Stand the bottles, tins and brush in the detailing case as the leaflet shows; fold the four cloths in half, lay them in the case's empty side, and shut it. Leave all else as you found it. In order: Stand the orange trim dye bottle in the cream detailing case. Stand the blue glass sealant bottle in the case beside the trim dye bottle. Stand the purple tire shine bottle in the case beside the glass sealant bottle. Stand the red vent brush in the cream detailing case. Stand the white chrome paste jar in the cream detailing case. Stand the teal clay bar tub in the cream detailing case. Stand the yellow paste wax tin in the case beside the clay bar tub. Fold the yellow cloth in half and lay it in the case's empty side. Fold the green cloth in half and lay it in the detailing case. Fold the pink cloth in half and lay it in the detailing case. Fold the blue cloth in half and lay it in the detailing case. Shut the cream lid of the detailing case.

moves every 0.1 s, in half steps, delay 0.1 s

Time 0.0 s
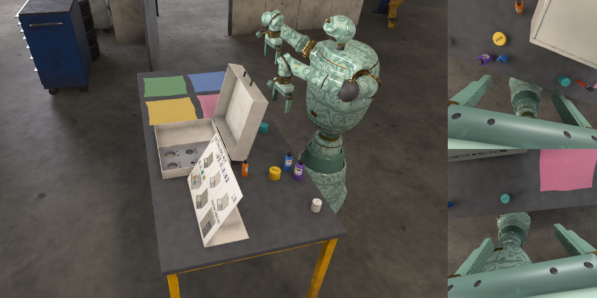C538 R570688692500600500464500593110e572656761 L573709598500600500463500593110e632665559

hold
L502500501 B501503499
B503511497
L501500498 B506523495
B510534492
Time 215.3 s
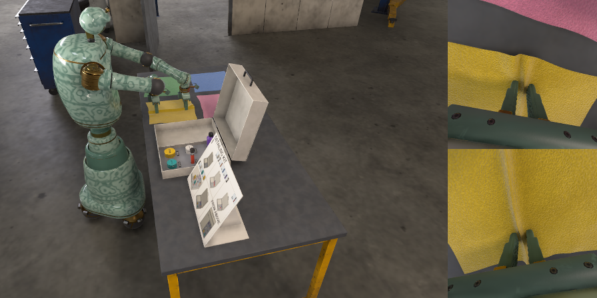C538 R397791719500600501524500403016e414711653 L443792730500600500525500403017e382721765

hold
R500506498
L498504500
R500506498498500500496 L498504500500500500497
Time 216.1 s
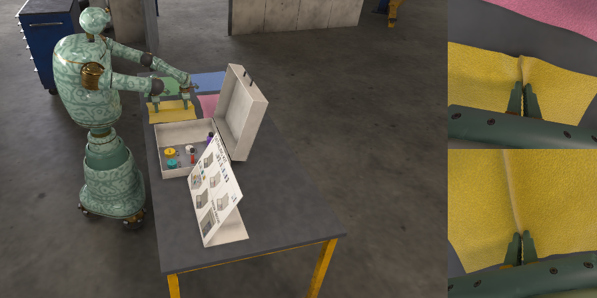C538 R397791719500600500524500403005e414711653 L443792730500600500525500403005e382721765

hold
hold
L500506500
R498504498 L500506500500500500497
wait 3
R500500498 L500498500
R500492498 L500490500
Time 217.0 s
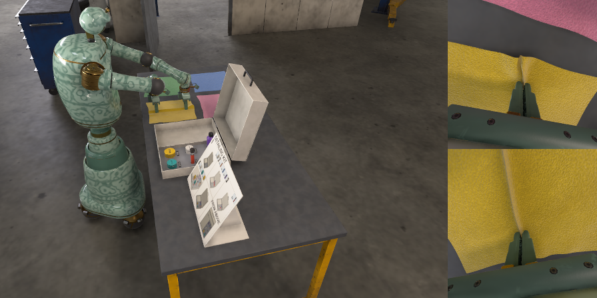C538 R397791719500600501524500403002e414711653 L443792730500600500525500403002e382721764

R498476500 L500474500
R498458500 L498460500
R498448500 L498448500
R500444500 L498442500
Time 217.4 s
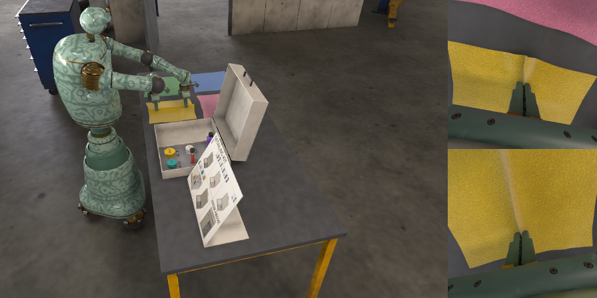C538 R397786719500600500524500403002e415708652 L443787730500600500525500403002e382719766

R500442500 L498440500
R500440500 L498440500
R498440500 L498442500
R500440500498500502500 L498440500
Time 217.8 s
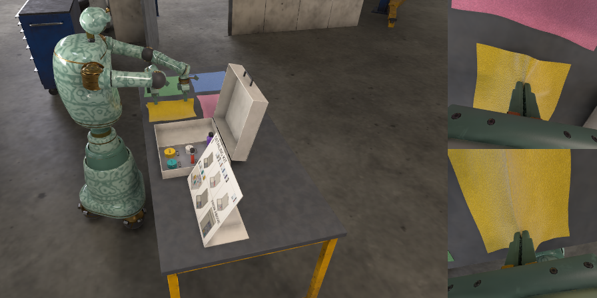C538 R397774719500600501525500403002e417700652 L443775730500600500525500403002e384713770

R500442502 L498440500500502500500
R500442502e502470498 L500440500
R498442500 L500440500
R500440500 L498440500
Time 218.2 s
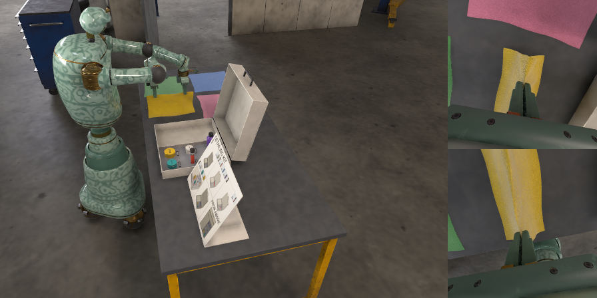C538 R397762719500600500525500403002e418692651 L443763730500600500524500403002e385707773

R500442500 L498440500
R500442500 L498440500
R498448500 L498446500
R498454500 L498454498
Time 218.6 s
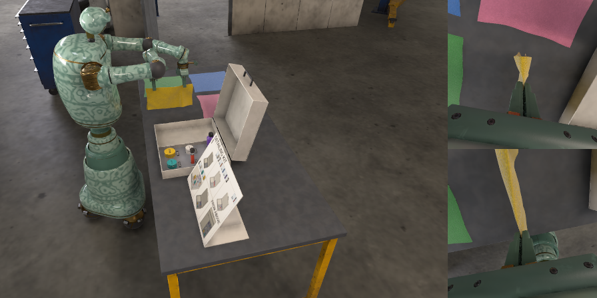C538 R398748719500600500525500403002e418683650 L443748730500600500524500403002e386697774

R498468500 L498468500
R500478500 L500480500
R500490500 L500490500
hold
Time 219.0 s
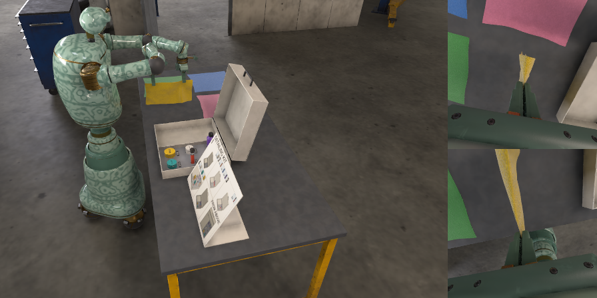C538 R397742719499600500525500403002e418680650 L443743730500600500524500403002e386694774

hold
hold
hold
hold
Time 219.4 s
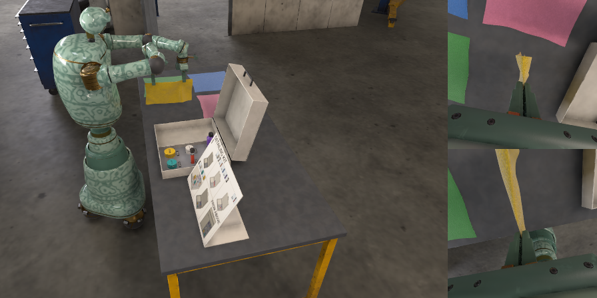C538 R397742719499600499525500403002e418679650 L443742730500600500524500403002e386694774

hold
R498500500
hold
hold
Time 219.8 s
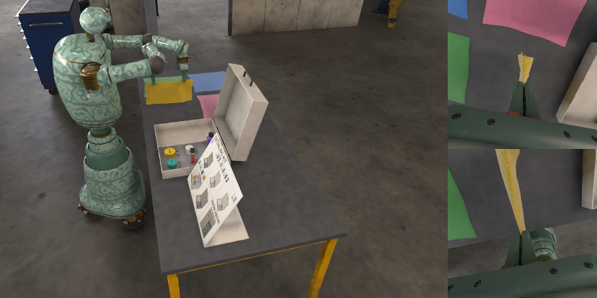C538 R397742719499600500525500403002e418679650 L443742730500600500524500403002e386694774

hold
hold
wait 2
B500496500
B501488500
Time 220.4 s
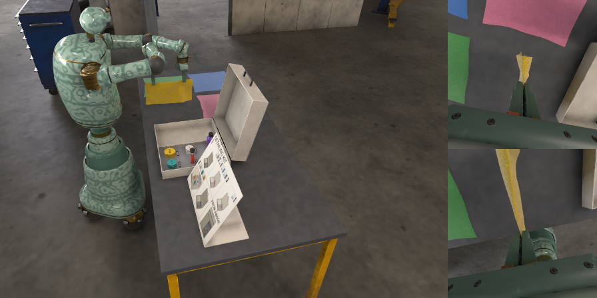C538 R397742719499600499525500403002e418679650 L443742730500600500524500403002e386694773

B501477500
B501468500
B501459500
B502452500
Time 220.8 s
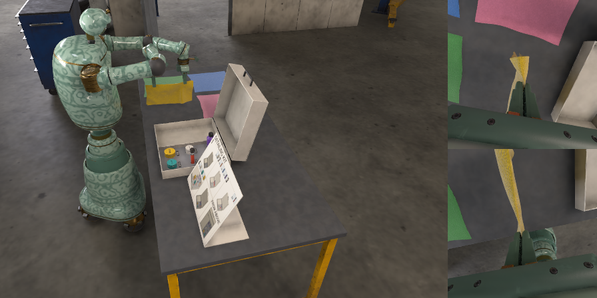C538 R400742709499600499525500403002e421679638 L446742720500600500524500403002e390694761

B502446500
R500500498 B503442500
B503438500
B503436500
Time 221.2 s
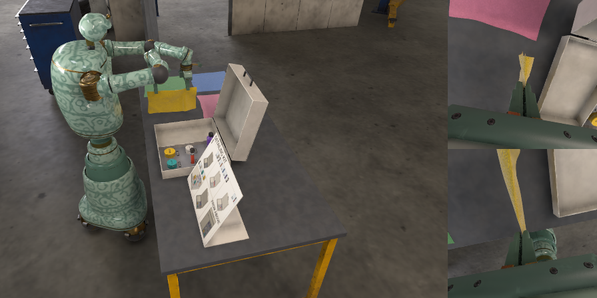C538 R407742687499600499525500403002e428679614 L453742697500600500524500403002e397694738

B502436500
B502437500
B502440500
B503445500
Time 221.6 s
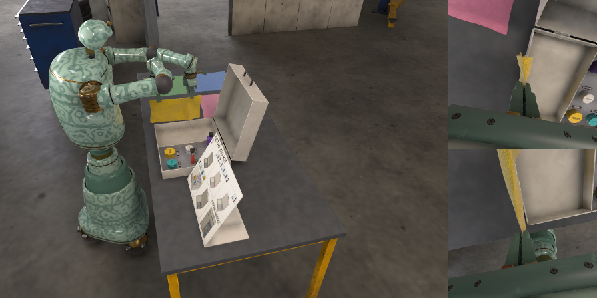C538 R415742661499600500525500403002e436679589 L460742671500600500524500403002e404694712

B502451500
B502458500
B501467500
B501476500
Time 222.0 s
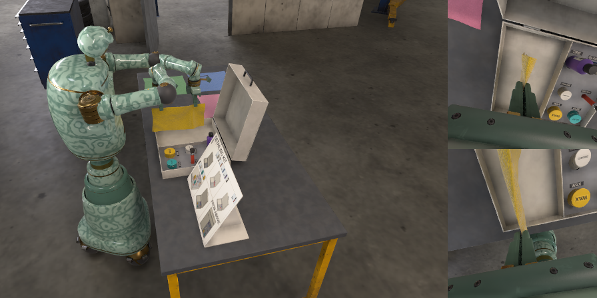C538 R420742643499600500525500403002e440680575 L465742654500600500524500403002e409694698

B501485500
hold
hold
hold
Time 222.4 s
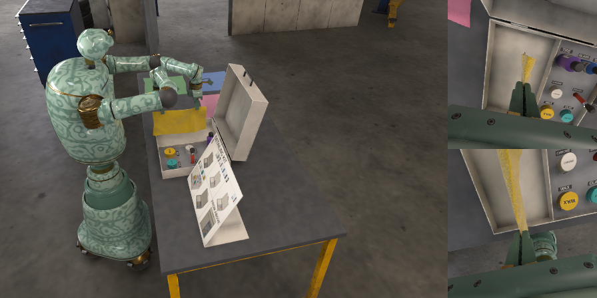C538 R422742637499600500525500403002e442680568 L468742647500600500524500403002e411694691

hold
hold
hold
hold
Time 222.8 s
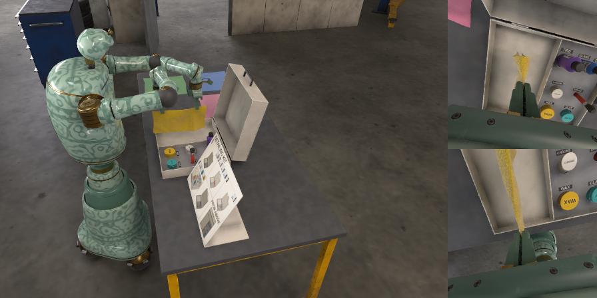C538 R422742637499600500525500403002e442679568 L467742647500600500524500403002e411694692

hold
R503500494 L501500494
R506500489 L506500489
R512502480 L514502482
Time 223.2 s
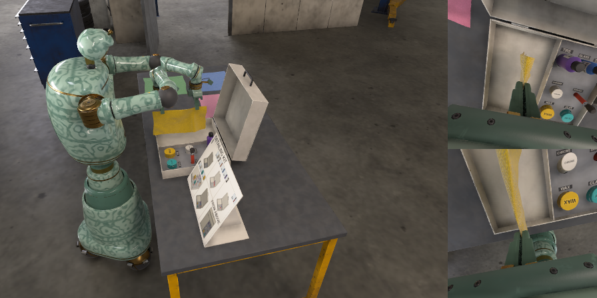C538 R422742637499600499525500403002e442679567 L468742647500600500524500403002e411694690

R519504473 L519504475
R525504466 L525506466
R528504463 L528508463
R528506461 L528508461
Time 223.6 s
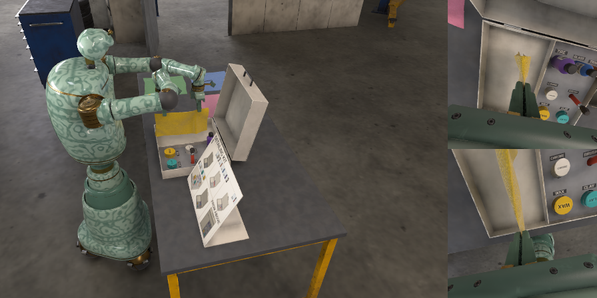C538 R427743631499600500525500403002e444679559 L472744641500600500524500403002e414694681

R528508461 L528510463
R523512464500500498500 L523516468
R520518469 L518524473
R512530478 L512532482
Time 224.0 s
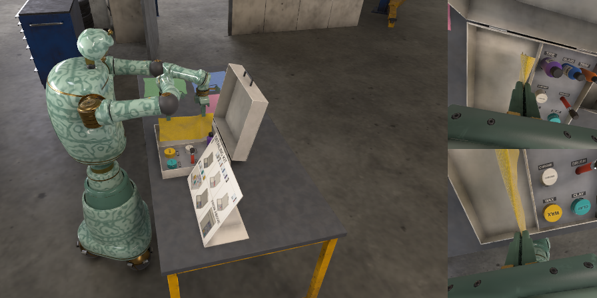C538 R432745623500600500525500403002e445680553 L477746635500600500524500403002e415695671

R507538487 L506538489
R500540500 L500540502
R498538512 L495536513
R493536523 L493536527
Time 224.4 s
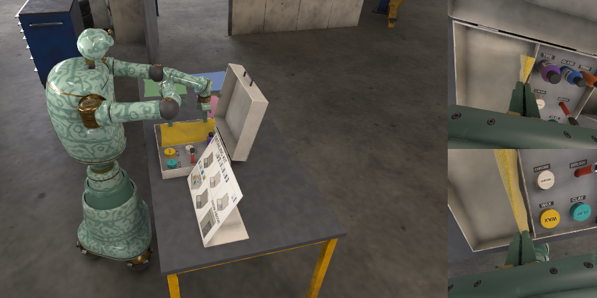C538 R434753621500600500525500403002e445685551 L479755632500600500524500403002e415699667

R490534533 L492532533
R489532537 L491532537
R489532537 L490530539
R489530537 L489530537
